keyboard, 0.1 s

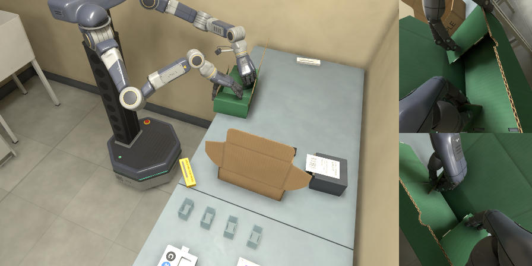R 121 829 964, 13 98 -16, 99 -12 7, 96, tips 15 -12 123, 21 98 126, 4 108 125, -13 107 121, -28 103 103. L 230 862 1099, 30 95 4, -10 -1 99, 0, tips 15 -43 123, 20 -55 126, 5 -52 124, -12 -49 120, -24 -49 108. Base. Camera 1783, 0 74 67, 100 0 0

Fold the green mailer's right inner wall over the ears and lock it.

R> a3 f1 s3 q3 j1 middle 1 -1 0
